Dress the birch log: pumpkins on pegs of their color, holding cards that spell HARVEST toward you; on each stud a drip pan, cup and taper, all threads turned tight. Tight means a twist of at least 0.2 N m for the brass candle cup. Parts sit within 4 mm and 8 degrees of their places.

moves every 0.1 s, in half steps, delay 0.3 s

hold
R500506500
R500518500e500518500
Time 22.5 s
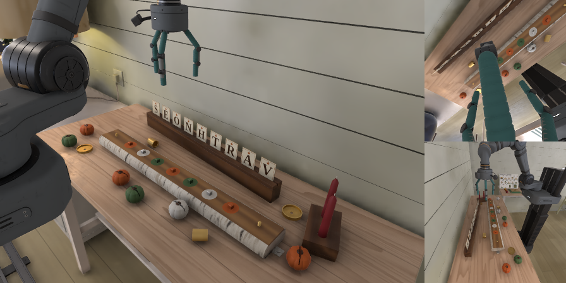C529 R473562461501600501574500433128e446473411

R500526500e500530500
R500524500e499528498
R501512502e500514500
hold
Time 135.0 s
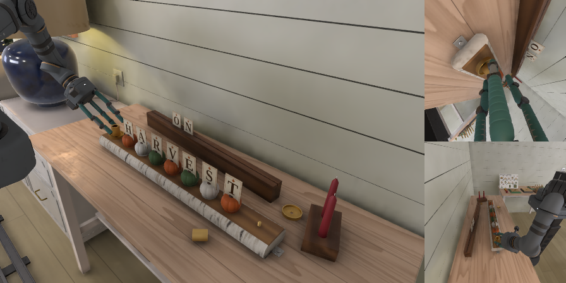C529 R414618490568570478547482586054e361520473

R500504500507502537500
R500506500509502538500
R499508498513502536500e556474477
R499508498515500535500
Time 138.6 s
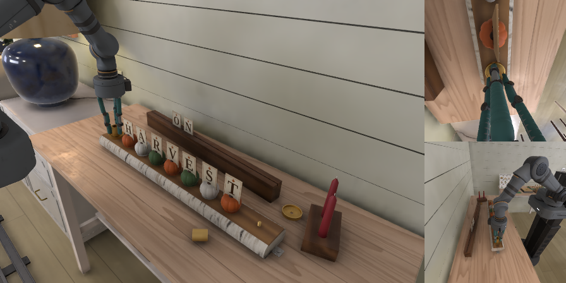C529 R415621490500600501484500401029e394503457

R500500500497608499500
R500500500497608499500
R500500500497608499500
R500500500497608499500
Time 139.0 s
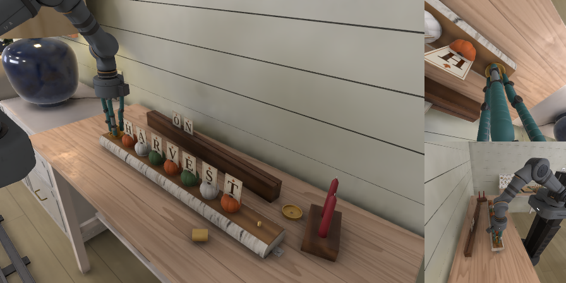C529 R415621490500600501416500446029e392504455

R500500500497600499510
R500500500497564499506
R500500500500526500500
R500502500500506500500
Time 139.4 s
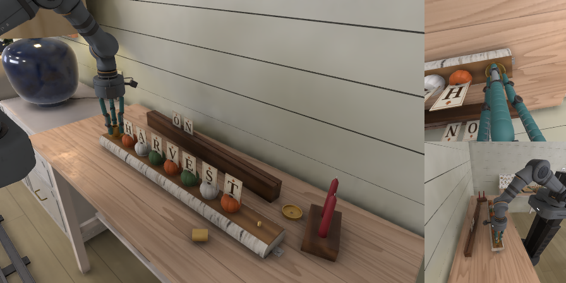C529 R415621490500600500403500525029e391506455

hold
hold
hold
hold
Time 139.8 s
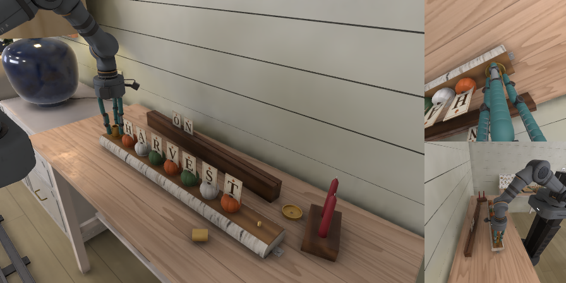C529 R415621490500600500410500544035e391506454

R500500500500454500509
R500500500500408500500e501496502
R500500500500392500500
R500498500501392502500
R500498500501392502500
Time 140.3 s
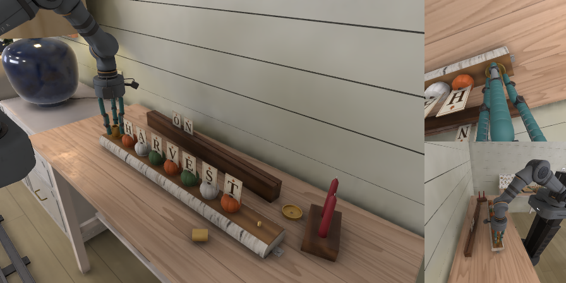C529 R415621490500600500402500521039e391506455

R500500500500392500500
R500502500500392500500e502498504
R500500500501392502500
R500500500501392502500
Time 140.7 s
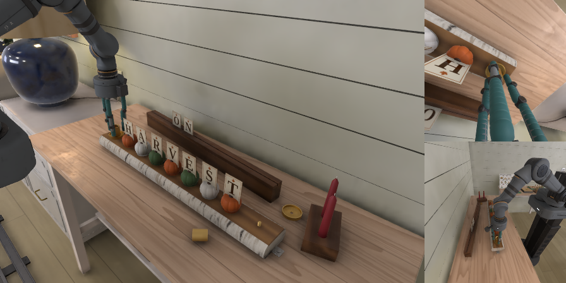C529 R415621490500600500413500451044e392504456

R500500500501392502500
R500500500501390502500
R500500500500392500500
R500500500500392500500
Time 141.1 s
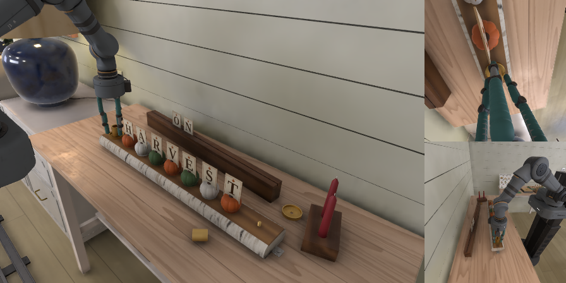C529 R415621490500600500488500401044e393503457

R500500500501392502500
R500500500501392502500e505496502
R502500499501392502500
R499500498500392500500
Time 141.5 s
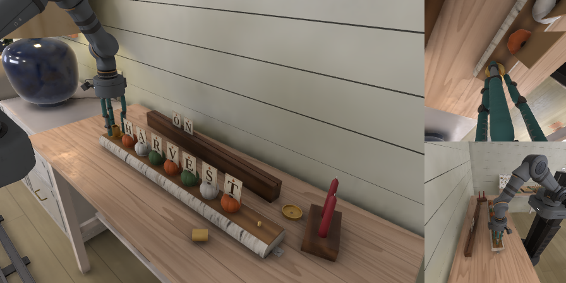C529 R414621490500600500565500424044e395502458

R500500500500392500500
R501500502500392500500
R500500500501392502477
R499500498499392503500
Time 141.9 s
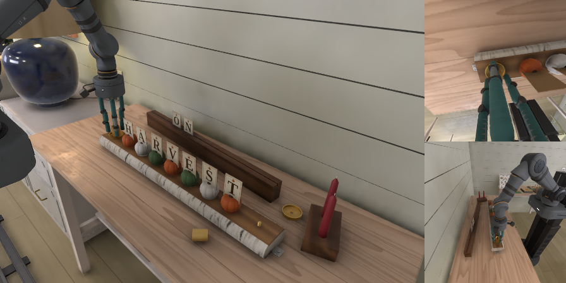C529 R414621490500600500600500497044e396500459

R502500499500400500500
R500500500500438500500
R500500500500478500500
hold
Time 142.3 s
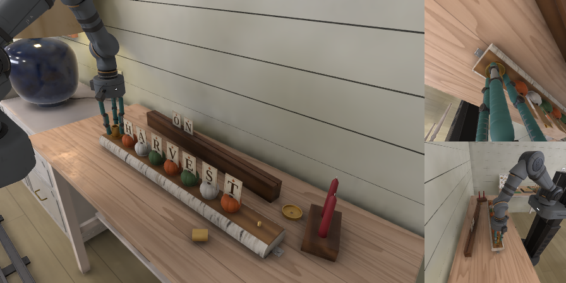C529 R415621490500600500570500571033e398499461

hold
R500500500500548500500e493506495
R500500500500594500500
R500500500500608500500
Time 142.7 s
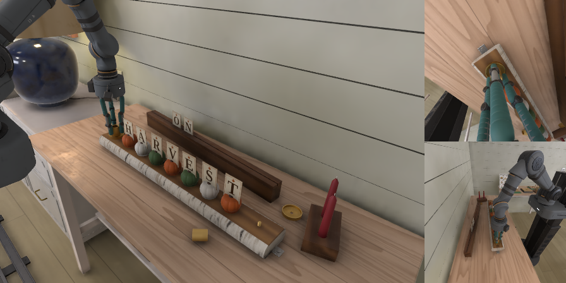C529 R415621490500600500555500583029e399498461

R500500500500608500500
R500500500500608500500
R500500500499608498500
R500500500497608499500e487512493
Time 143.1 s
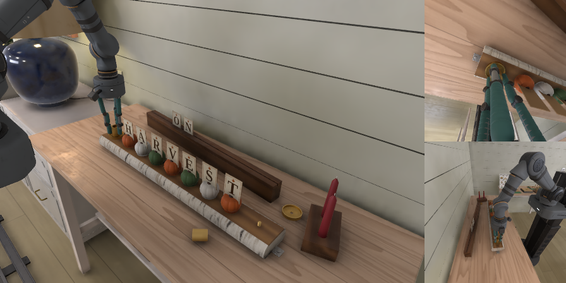C529 R415621490500600500591500541029e398499460

R500500500498608501500
R500500500499608498500
R500500500499608498500
R500500500499608498500
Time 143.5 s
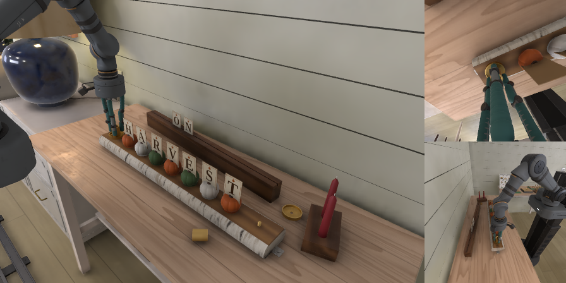C529 R415621490499600500587501451029e396501459

R501500502499608498500
R501500502497608499500
R501500502497608499500
R501500502499610498500
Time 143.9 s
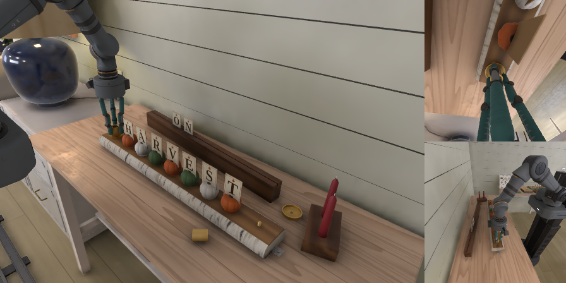C529 R415621490500600501523501403029e395502457

R500500500499608498500e490512494
R500500500499608498500
R500500500497608499500
R500500500497608499500
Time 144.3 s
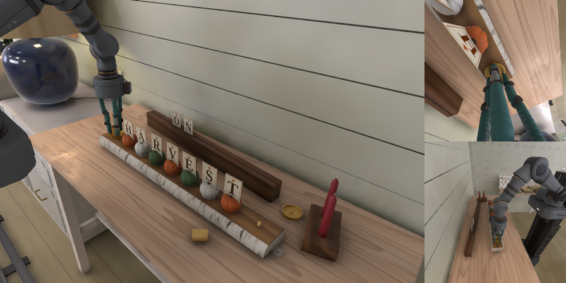C529 R415622490500600501443500418029e393503457

R500500500497608499500
R500500500497610499500
R500500500497602499510e494512497
R500500500497564499506
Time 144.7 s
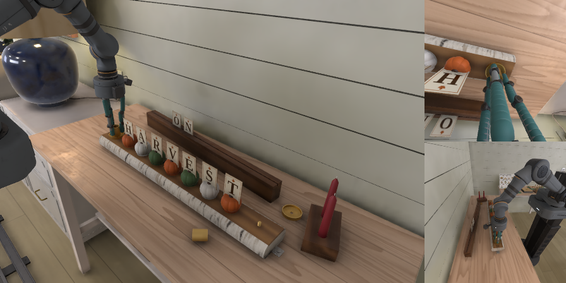C529 R415622490500600501403500476029e392505455

R500500500497526499500
R500500500500506500500
hold
hold
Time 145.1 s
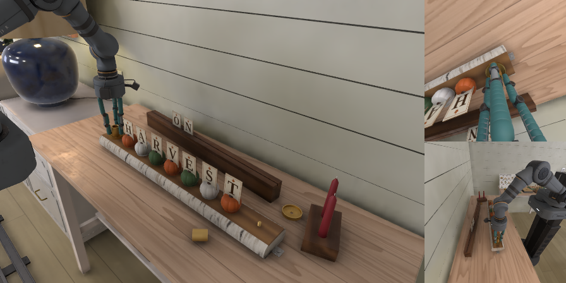C529 R415621490500600500411500545035e391507454

hold
hold
hold
R500500500500456500509
R500500500500414500500
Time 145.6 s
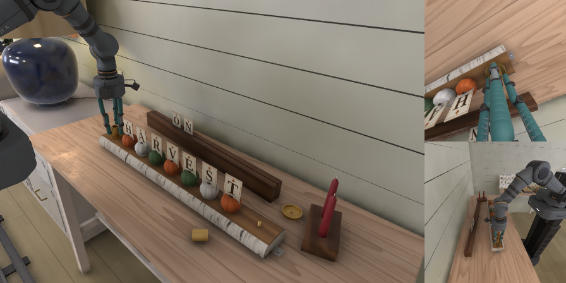C529 R415621490500600500411500546035e391507454

R500500500500402500500
R500500500501402502500
R500500500501400502500
R500500500500400500500
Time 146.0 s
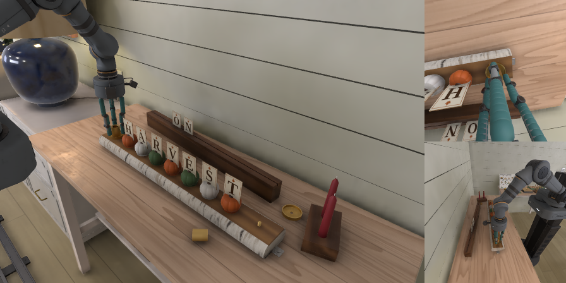C529 R415622490500600500400500506043e391506455

R500500500500400500500
R500500500501400502500
R500500500501402502500e502498499
R502500499501402502500
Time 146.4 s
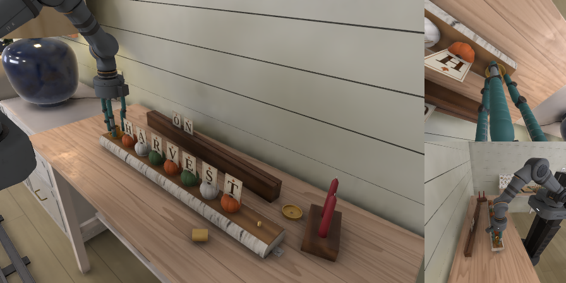C529 R415622490500600500418500443044e392504456

R500500500500400500500
R501500502500400500500
R500500500501400502500
R499500498501400502500
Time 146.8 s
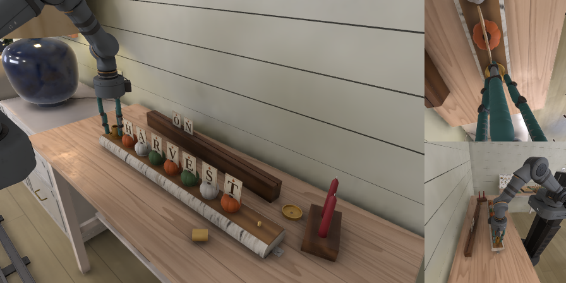C529 R415621490500600500489500401044e393504457

R500500500501400502500
R500500500500402500500
R501500502500402500500
R500500500501400502500
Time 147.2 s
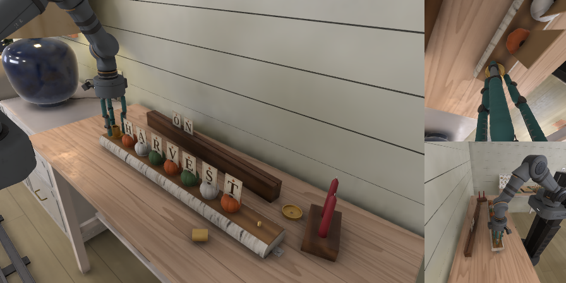C529 R414622490500600500562500421044e395502458

R500500500501400502500
R502500499500400500477
R499500498500402500500e505498504
R500500500501408502500
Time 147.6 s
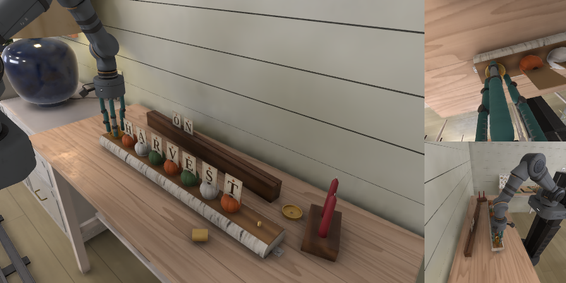C529 R415622490500600500599500486044e397500459

R500500500500442500500
R500500500500480500500
hold
hold
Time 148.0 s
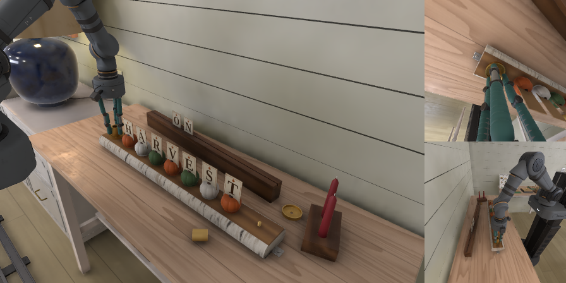C529 R414622490500600500585500553029e398499460

R500500500500548500500
R500500500500594500500
R500500500498608501500
R500500500498608501500e492510493
